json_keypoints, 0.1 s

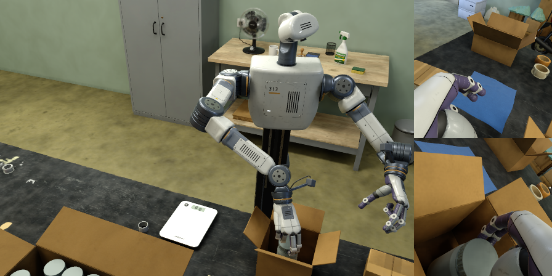R 650 21 1117, 0 -1 -100, 96 29 0, 54, tips 15 12 124, 24 81 125, 6 82 125, -10 43 55, -22 42 51. L 646 258 1259, 37 -65 -67, -87 -50 0, 88, tips 15 4 124, 24 -98 125, 6 -98 125, -10 -41 66, -21 -39 60. Base. Camera 1508 -118 2036, -84 -12 -53, -14 99 -1
{"right": {"points": [650.3, 22.1, 1237.4, 614.6, 10.4, 1117.6, 685.5, 32.3, 1117.3], "thumb": [14.8, 12.3, 124.2], "index": [23.9, 81.5, 125.1], "middle": [6.2, 81.6, 125.2], "ring": [-10.1, 43.4, 55.5], "little": [-21.9, 41.9, 50.8]}, "left": {"points": [601.9, 335.4, 1339.0, 599.1, 231.2, 1258.9, 692.5, 284.6, 1258.4], "thumb": [15.0, 4.4, 124.2], "index": [23.8, -98.1, 125.3], "middle": [6.0, -98.5, 125.1], "ring": [-9.7, -40.6, 65.5], "little": [-21.5, -38.9, 59.5]}, "base": [0.0, 0.0, 0.000]}

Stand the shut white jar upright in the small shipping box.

{"right": {"points": [650.2, 22.0, 1231.4, 621.9, 12.7, 1111.5, 678.3, 30.0, 1111.4], "thumb": [17.1, 47.3, 115.2], "index": [21.8, 62.7, 122.5], "middle": [5.5, 65.2, 121.2], "ring": [-10.4, 42.8, 55.6], "little": [-21.4, 41.9, 50.8]}, "left": {"points": [601.6, 335.4, 1339.2, 598.4, 231.0, 1259.0, 692.5, 284.8, 1258.5], "thumb": [14.6, 5.4, 124.3], "index": [23.7, -98.2, 125.8], "ring": [-9.8, -40.7, 65.4], "little": [-21.3, -38.9, 59.6]}}
